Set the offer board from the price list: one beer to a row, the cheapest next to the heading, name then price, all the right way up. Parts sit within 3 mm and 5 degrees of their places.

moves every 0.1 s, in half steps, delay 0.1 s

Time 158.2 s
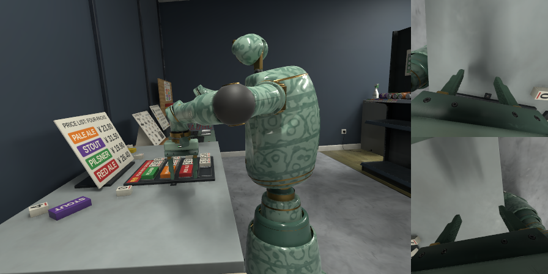C510 R493548609500600500600500499085e556511640 L477568431500600500401500486068e521504372

L486498413500424500500
L487498415500426500500
L489498424500434500500
L491502435500446500500
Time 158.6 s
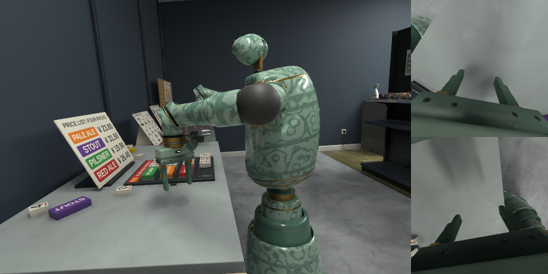C510 R493548609500600500600500499085e556511640 L475568414500600501422500437068e532505368

L493508457497462500500
L495512475497478500500
L498510488
L502504496500498500500
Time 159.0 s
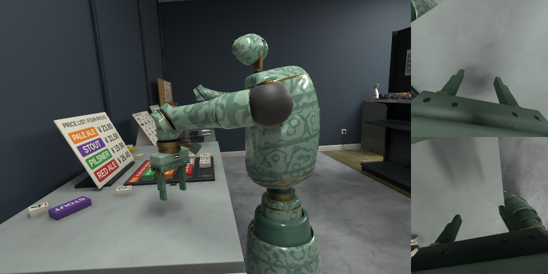C510 R493548609500600500600500499085e556511640 L473570406500600500440500420068e534505368

hold
hold
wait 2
L498500501
hold
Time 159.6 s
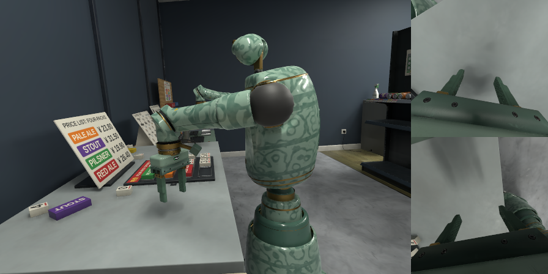C510 R493548608500600500600500499085e556511640 L473570405500600500440500420068e534505368

hold
hold
B500502497
B499506489
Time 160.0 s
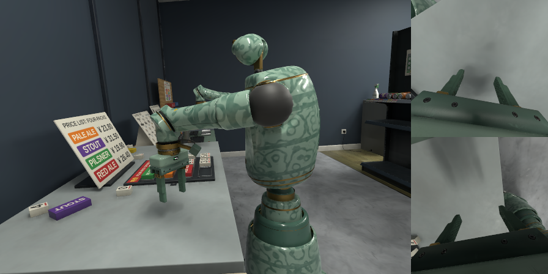C510 R493548609500600500600500499085e556511640 L473570406500600500440500420068e533505367

L500498500 B497512478
B495519467
B494526456
B494532445
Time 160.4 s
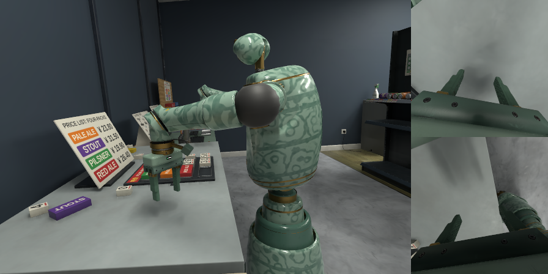C510 R504548609500600500600500490085e570511634 L466570408500600500433500426068e522505365

B493537437
B492541430
B492545424
B492547419
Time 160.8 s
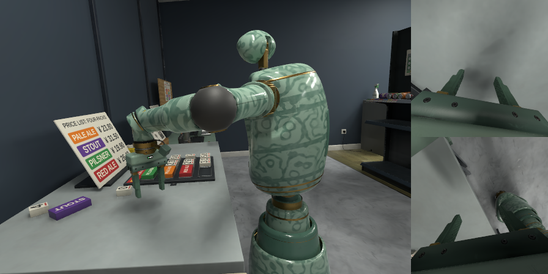C510 R527548605500600500596500471085e597511617 L450570416500600500419500441068e497505362

B492548418
B492548418
B491548419
B491546422
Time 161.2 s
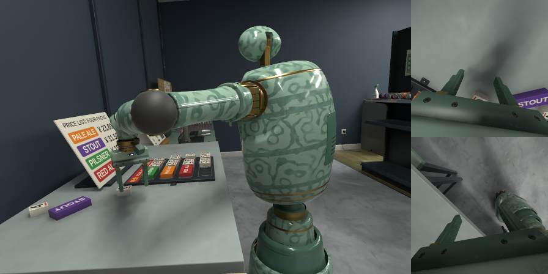C510 R553548594500600500586500449085e624511590 L434570429500600500408500461068e467505366

B492542428
B493538435
B494533443
B495528452
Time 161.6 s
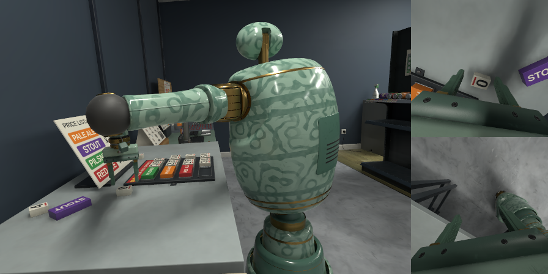C510 R572548581500600500575500434085e641511564 L424570442500600500402500480068e444505373

B495522463
B496515475
B498508487
hold
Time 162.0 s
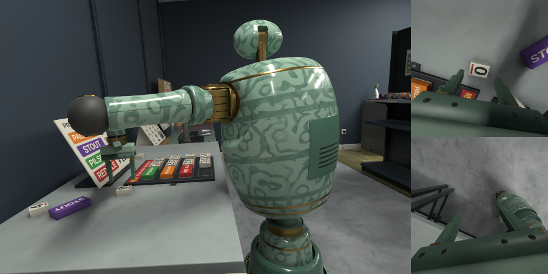C510 R579548575500600500569500428085e646511552 L420570448500600500401500487068e435505378

hold
hold
hold
L502516496
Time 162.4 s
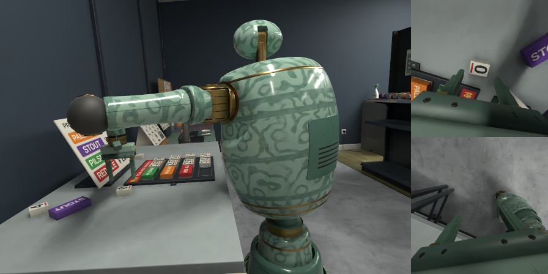C510 R579548575500600500569500428085e646511552 L420570448500600500401500488068e435505378

L502530496
L502532496500498500500
L502524496
L502522498
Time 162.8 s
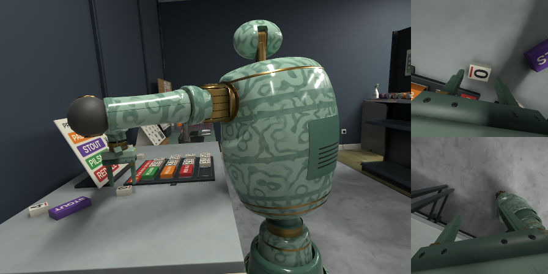C510 R579548575500600500569500428085e646511552 L420576447500600500401500487068e435506378

L502524498
L502524500
L500518500
L500510500
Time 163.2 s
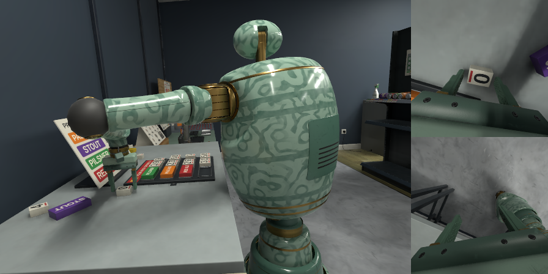C510 R579548575500600500569500428085e646511552 L421580447500600500401500487068e435507379

hold
hold
L500498500500500500467
hold
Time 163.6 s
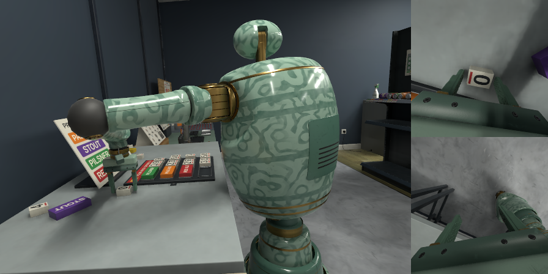C510 R579548575500600500569500428085e646511552 L421581447500600500401500487063e434507379

hold
hold
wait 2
L500474498
L502450500
